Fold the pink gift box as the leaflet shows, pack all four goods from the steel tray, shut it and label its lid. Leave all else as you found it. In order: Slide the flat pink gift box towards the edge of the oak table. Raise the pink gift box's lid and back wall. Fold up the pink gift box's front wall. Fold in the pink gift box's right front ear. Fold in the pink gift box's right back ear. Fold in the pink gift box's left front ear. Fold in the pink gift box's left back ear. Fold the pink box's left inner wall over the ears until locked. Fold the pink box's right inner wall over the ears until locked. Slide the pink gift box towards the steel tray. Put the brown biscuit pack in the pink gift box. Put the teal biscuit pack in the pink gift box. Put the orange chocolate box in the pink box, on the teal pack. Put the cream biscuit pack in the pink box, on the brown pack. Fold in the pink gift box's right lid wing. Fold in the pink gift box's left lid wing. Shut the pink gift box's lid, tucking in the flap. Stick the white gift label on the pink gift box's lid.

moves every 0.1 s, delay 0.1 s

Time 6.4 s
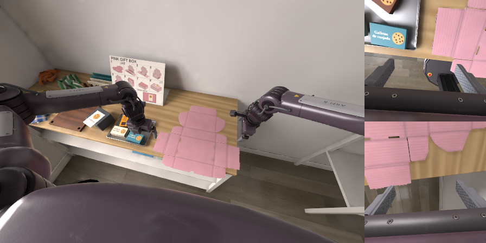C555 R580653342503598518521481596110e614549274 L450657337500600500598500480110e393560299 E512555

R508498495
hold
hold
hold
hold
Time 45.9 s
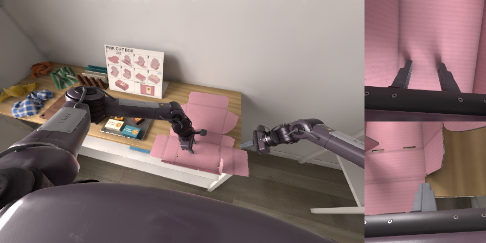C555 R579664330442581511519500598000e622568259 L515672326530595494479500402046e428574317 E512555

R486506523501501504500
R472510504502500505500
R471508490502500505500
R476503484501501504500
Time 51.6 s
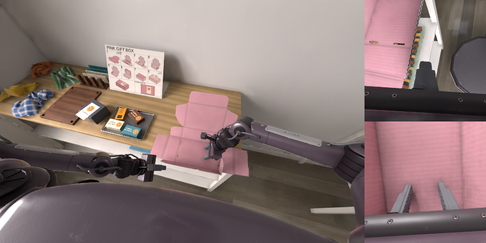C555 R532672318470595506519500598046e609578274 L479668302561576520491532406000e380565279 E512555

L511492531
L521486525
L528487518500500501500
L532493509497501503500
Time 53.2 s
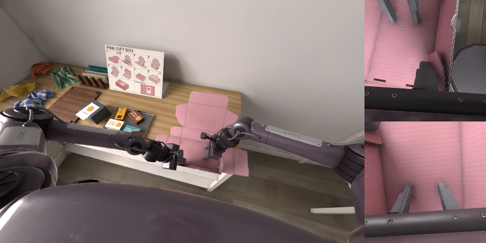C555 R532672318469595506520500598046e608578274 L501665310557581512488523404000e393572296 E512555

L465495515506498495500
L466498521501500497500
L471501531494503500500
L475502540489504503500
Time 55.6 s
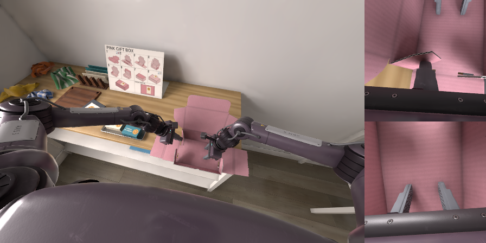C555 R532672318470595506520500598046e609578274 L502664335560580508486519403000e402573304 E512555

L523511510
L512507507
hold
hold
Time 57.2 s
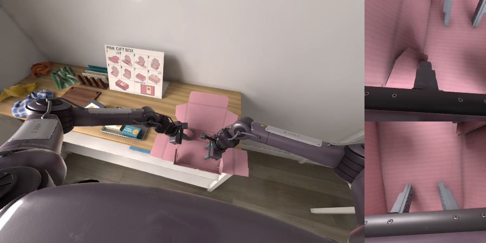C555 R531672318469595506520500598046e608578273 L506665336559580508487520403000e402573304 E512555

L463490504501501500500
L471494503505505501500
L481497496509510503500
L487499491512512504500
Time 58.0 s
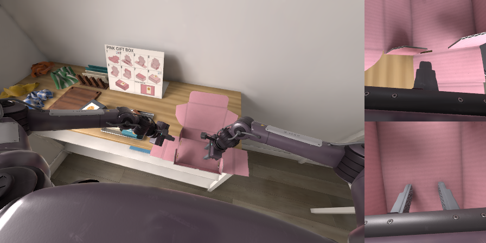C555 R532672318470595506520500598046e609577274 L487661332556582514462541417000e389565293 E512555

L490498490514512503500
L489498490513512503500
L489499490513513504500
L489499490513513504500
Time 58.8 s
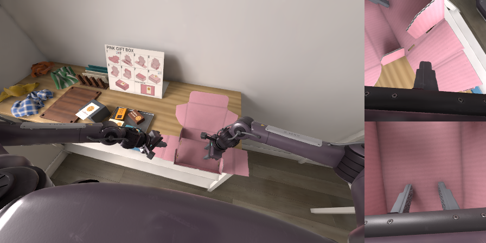C555 R532672318470595506520500598046e609577274 L477659323554580526431560460000e381561281 E512555

L490498490513513504500
L490499490513513504500
L490498490514513503500
L490499490514512504500
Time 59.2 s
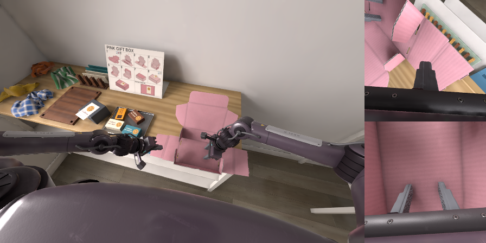C555 R532672318470595506520500598046e609578274 L473658319556577531422562487000e377559274 E512555

L491499490513512504500
L491504488513513504500
L493510486513514503500
L495518485513513503500
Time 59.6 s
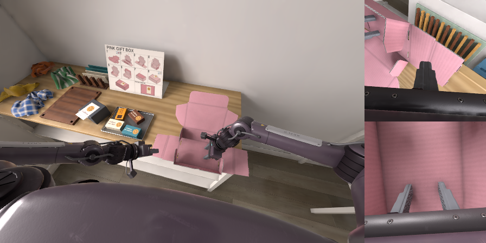C555 R532672318470595506520500598046e609578274 L469659314558573536419556515000e376557270 E512555

L496524484513513503500
L497526483513514503500
L498527485512513503500
L500528496508508502500
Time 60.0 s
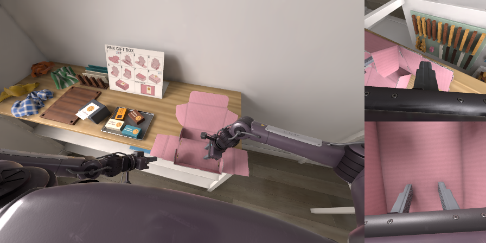C555 R532672318470595506520500598046e609578274 L467670307562569537422547542000e378564274 E512555

L502528506
L503517507
L501505503500500500500
L500500500
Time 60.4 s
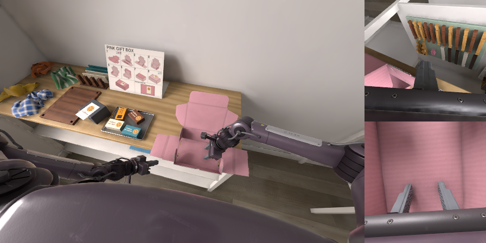C555 R532672318470595506520500598046e609577274 L467679308563568538424544548000e381569278 E512555

hold
hold
hold
L501499500
L502499499
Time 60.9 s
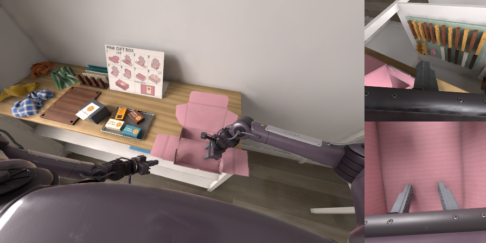C555 R532672318470595506520500598046e609578274 L467679308563568538424544548000e381569278 E512555

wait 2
L500500500
hold
L502499506
L504498515
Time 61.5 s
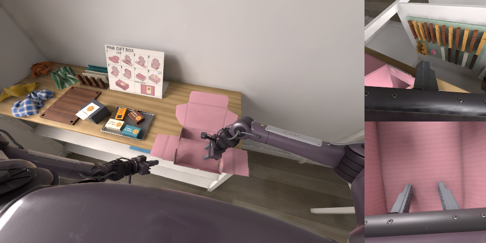C555 R532672318470595506520500598046e609578274 L467679308563568538424544548000e381569279 E512555

L505495520
L504492519
L502485514
L499477506
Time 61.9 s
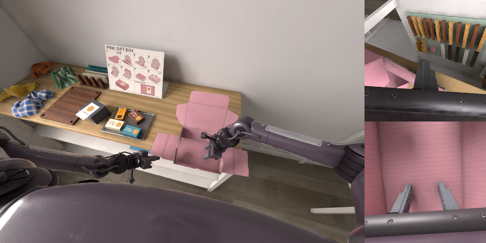C555 R532672319470595507520500598046e609578274 L469676316563568537424544548000e381567279 E512555

L500472501
L505472500500500501500
L511473500
L516475501500499501500
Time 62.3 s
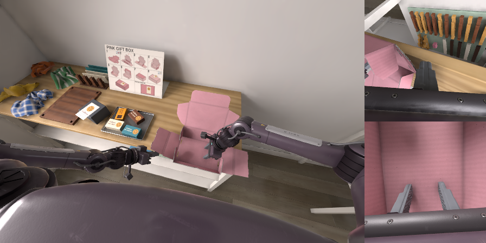C555 R532672319470595507520500598046e609578274 L470665316562569537424543548000e378561274 E512555

L520477503
L522478505500499501500
L523480507
R502509495 L524483511500499501500
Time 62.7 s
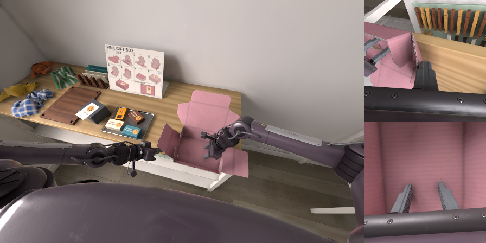C555 R532672319470595507520499598046e609577274 L478655317561570538422542547000e378561275 E512555

L525485513
L525486512e511504521
L525487512500499501500
L524489513
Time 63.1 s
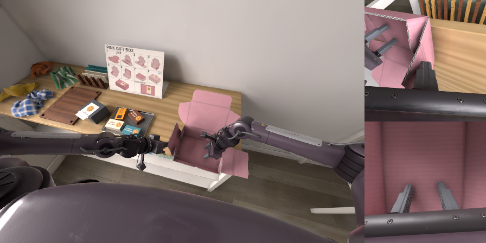C555 R532672319469595507520500598045e609577273 L488649323560571538422542546000e382562283 E512555

L525492511
L527496507
L515501504
L491505502
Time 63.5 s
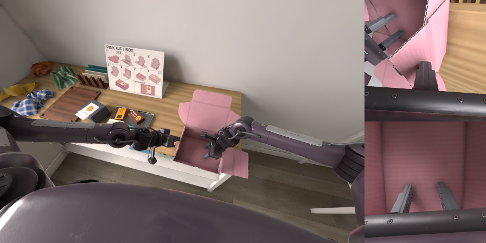C555 R532672319469595507520500598045e609577273 L498646327559571538421541546000e388565291 E512555

L473508501
L468509501501501499500
R502498494499499497507 L469512502
R503480492499499495500 L472519502500501499500
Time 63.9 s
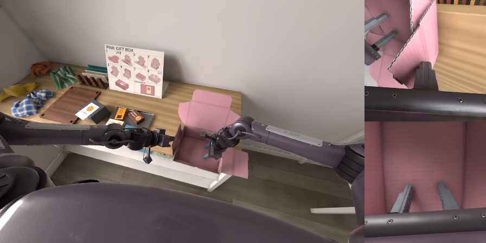C555 R532672318470595506520500598046e609577273 L487650328560570539422541546000e382562282 E512555

R503461496499500495513 L477521509500501499500
R506455496499500494500 L482519517500501499500
R513460495499500491530 L488513518
R526469494498500489500e502474507 L495506509
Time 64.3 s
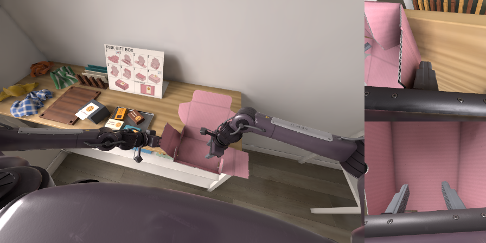C555 R534656316478598505520499598066e610569275 L477658334561569538423543547000e381563281 E512555

R537477493498500487536e504465506
R545481493498500485500e504459505
R537487494498500488500e501468504
R518494497e501485501
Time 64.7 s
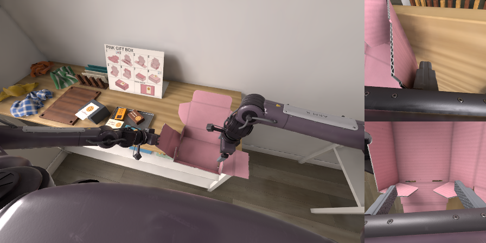C555 R550647314498600503520498598109e612554277 L477659335562569537423543547000e382563281 E512555

hold
hold
hold
hold
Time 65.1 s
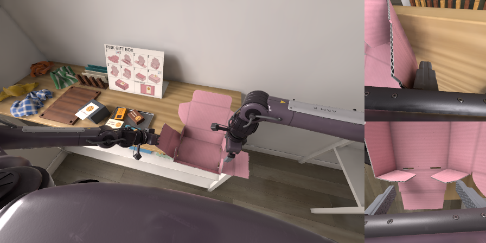C555 R552646313500600502520498598109e612553277 L477659335561569537423543547000e382563281 E512555

hold
R501500497 L501500498
L500500497
hold
hold
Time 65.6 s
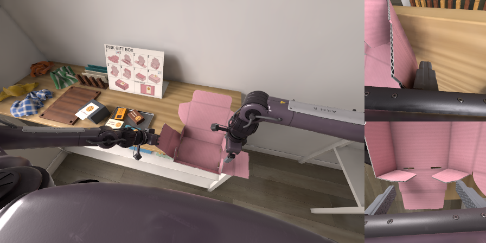C555 R552646313500600502520498598109e612553277 L476659334561569537423543547000e381563281 E512555

hold
R501504499501502500500
R501509498501503500500e498500502
R502511498500504500500
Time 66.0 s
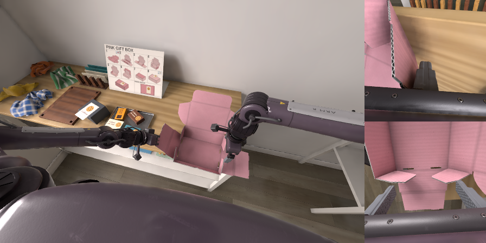C555 R552648313501600502522498598109e612553277 L476659334561569537423543547000e381563281 E512555

R502511499500504500500
R501512499
R500512499
R501508498 L501499499
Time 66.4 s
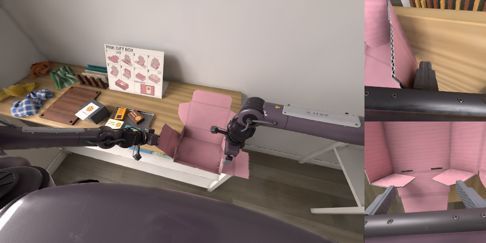C555 R553653313501600503525497597109e611556277 L476659334561569537423543547000e381563281 E512555

hold
R501504498
R501504498500500500487
R501505497
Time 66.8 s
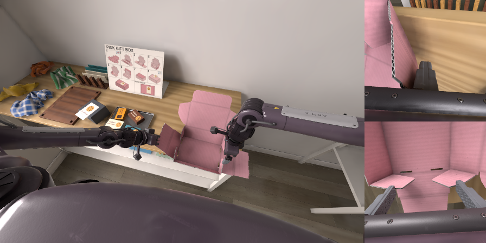C555 R553653314501600503525497597109e611556278 L477659335561569537423543547000e382563282 E512555

R500506497500500500475
R500507496501500499500
R500507496501500499468
R501507496501500500500
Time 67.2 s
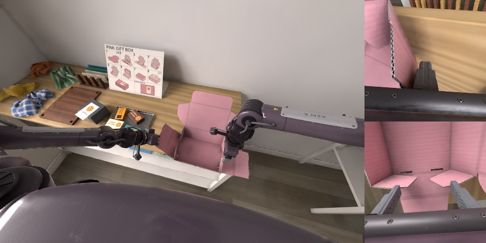C555 R553654313502600504525496597076e611556277 L477659335561569537423543547000e382563281 E512555

R501506497501500500485
R501506496
R500506497501500500490
R500507497
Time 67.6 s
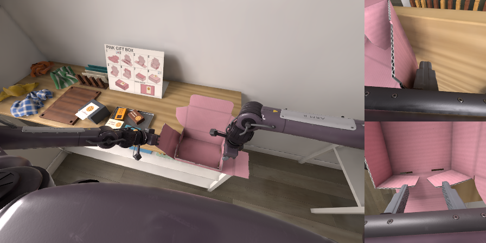C555 R553656312501600505526495597050e611557277 L477659335561569537423543547000e382563281 E512555

R500507497500500500490
R500508496
R500507497499500500492
R500510496498500501500
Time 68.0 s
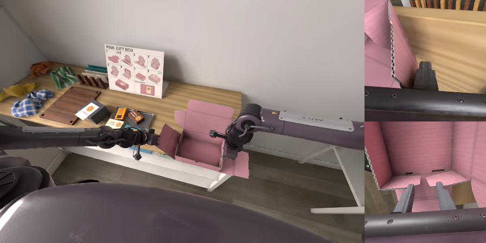C555 R553657312502600505526495597030e611558277 L477659335561569538423543547000e382563281 E512555

R500509497497500501491
R500511497496500501500
R501511499497500501500
R501511499
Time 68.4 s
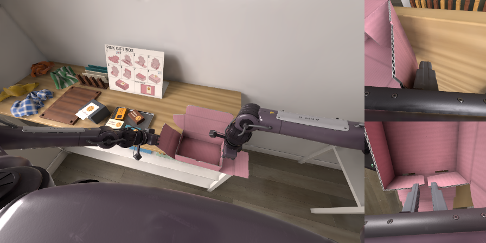C555 R553658312500600500525500597020e611559279 L477659335561569538423543547000e382563282 E512555

hold
hold
L511493505500503500500
L522485509500505500500e508497515
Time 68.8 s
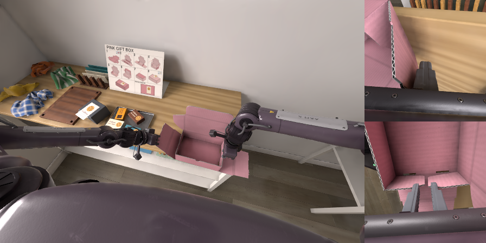C555 R553659312500600499525501597020e611559279 L478658336562569536424543549000e383563283 E512555

L527482508500503501500e509498516
L527481503e508499513
L526482499500500501500
L526483500500500501511
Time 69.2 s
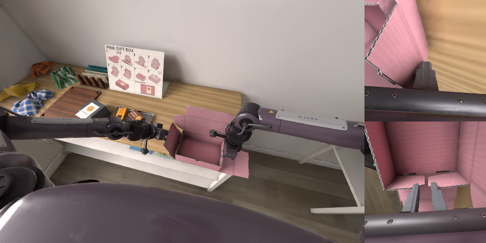C555 R552659312500600499525501597020e610559279 L490651338562570535425542551000e386563290 E512555

L526488499
L523492498500500500540
L514502495500502497540
L507512491500504494540
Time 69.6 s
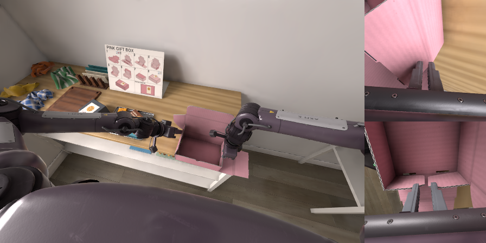C555 R553659312500600499525501597020e610559278 L498648338563569534425542551023e389565294 E512555

L507516490499504495540
L509515493499502497528
L508509496500501499500
hold
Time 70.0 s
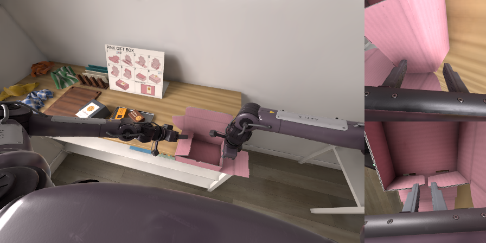C555 R553659312500600499525501597020e611559279 L501653335568566532430547554065e392568295 E512555

hold
hold
L503506499500497503490
L506510499501494506485
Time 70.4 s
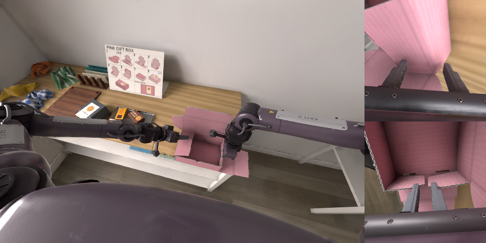C555 R552659312500600499525501597020e611559279 L501654335566567533428545552066e392569296 E512555

L507510500503492510500
L505509500503490513481
L502508500503489514500
L499510501504490515490
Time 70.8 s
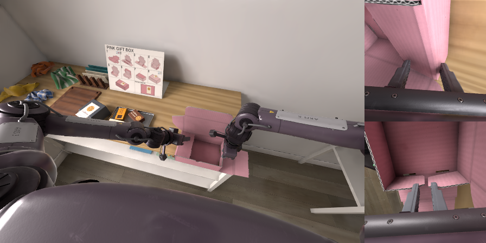C555 R552659312499600499525501597020e610559279 L503657335549575545415530542047e398572301 E512555

L500511500503490515500
R502511499501500499500 L500511499503490514496
L500509500503490514497
L500510500503490514503
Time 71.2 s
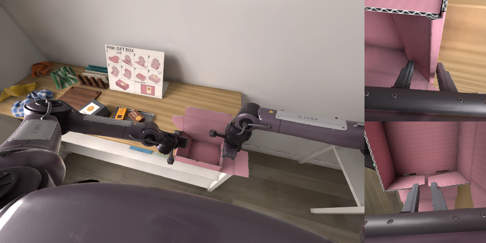C555 R552659312500600500525501597020e610559279 L502661335525580554405509530040e409578307 E512555

L499509501503490514500
L498508502503489514509
L498505502504489514500
L496505501503490513483
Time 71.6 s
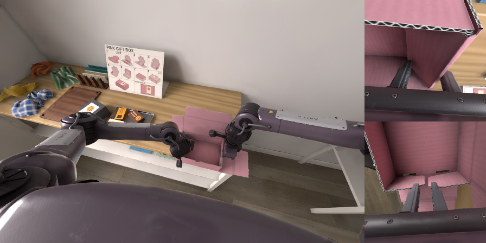C555 R552659312499600499525501597020e610559279 L502663335499580561402488515049e423597302 E512555

L493504501501494509500
L492504501500497504490
L491502502501499501467
L491501503
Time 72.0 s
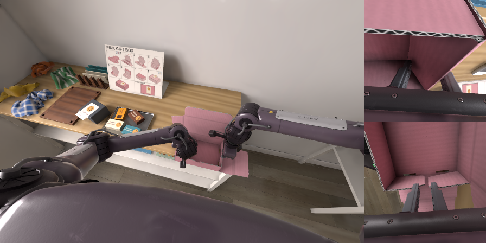C555 R552659312499600499525501597020e610559279 L498665336490578561402480509036e426604297 E512555

L496499502
L498498501
L499498501
hold
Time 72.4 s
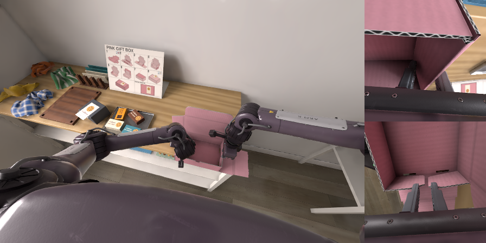C555 R552659312500600499525501597020e610559279 L497664336490578561402480509020e425603297 E512555

hold
hold
L503505500500500499495
L502510500499501498500
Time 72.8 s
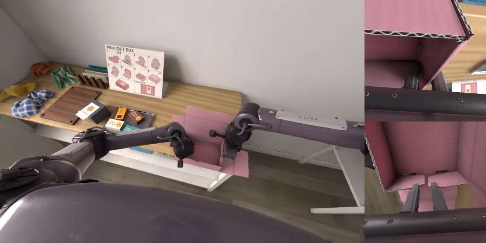C555 R552659312500600500525501597020e610559279 L497664336493579561402482511019e424600300 E512555

L501511501499501498500
L500515501499500499500
L500518501499499500496
L500518501500499501507
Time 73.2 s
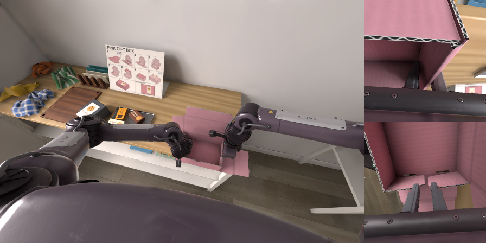C555 R552659313500600500525500597020e610559280 L498666337498580560402487514018e422592306 E512555

L499518500
L499519500
hold
hold
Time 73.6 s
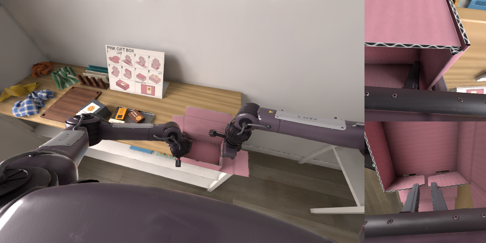C555 R552659313500600500525500597020e610559280 L498667337498581558402487515018e422593306 E512555

L500515501
hold
hold
L501510501504498502500
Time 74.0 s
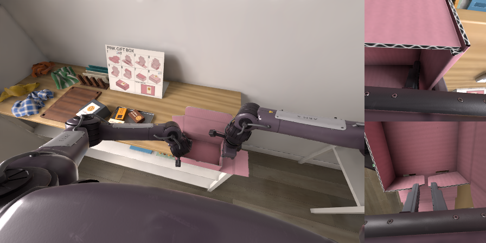C555 R552659313500600500525500597020e610559280 L498668337498582558402487515018e422593306 E512555

L501505501505497503500
L501500501505496504500
L502495501505496504500
L502490501505495504500
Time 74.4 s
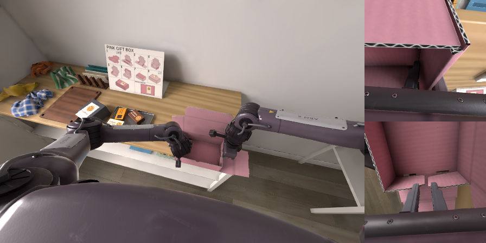C555 R553658312500600499525501597020e611559279 L498666336496582558402485514018e423597302 E512555

L501489502505495504500
hold
hold
L502505502505498499500
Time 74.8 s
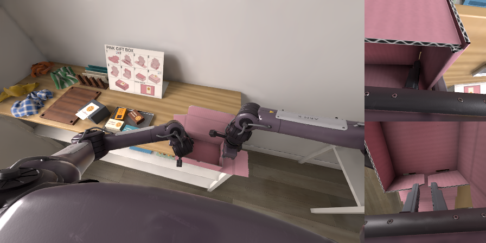C555 R552659312500600499525501597020e610559279 L497664336493581558403482513018e424603297 E512555

L501511503504499498500
L500512502503499498500
L501511502503499499500
L501511502
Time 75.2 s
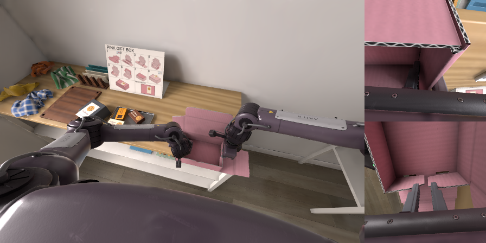C555 R552659313500600500525500597020e611559279 L498667336497581558402486514018e423594304 E512555

L500514502
L500518502
L500520502
L500520502
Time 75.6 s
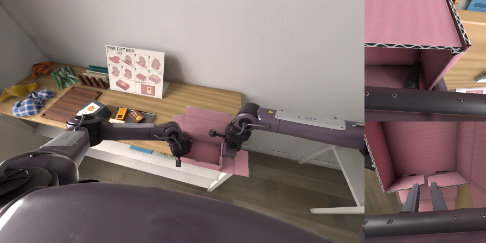C555 R552659314500600501526499597020e610560280 L498668337497582557402487514019e423593306 E512555

hold
hold
hold
hold
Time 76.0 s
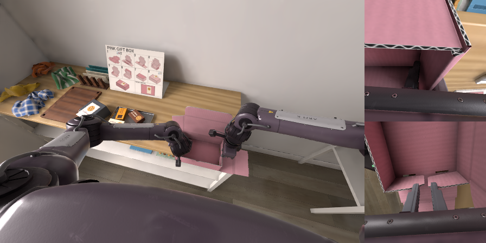C555 R552659314500600501526499597020e610560281 L497668337497582557402487514018e422594306 E512555

L501512502506499502505
L502506502506498503504
L502500502506497504500
L502494502
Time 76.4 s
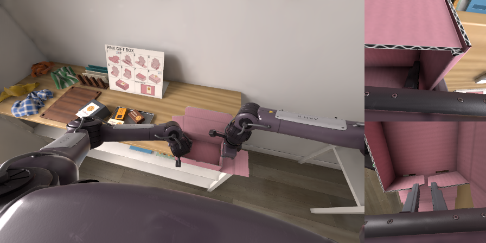C555 R552658312500600500525500597020e611559279 L497668336496582557402486514019e423595303 E512555

L503488502507496504500
L501487502507496505500
L500492503
hold
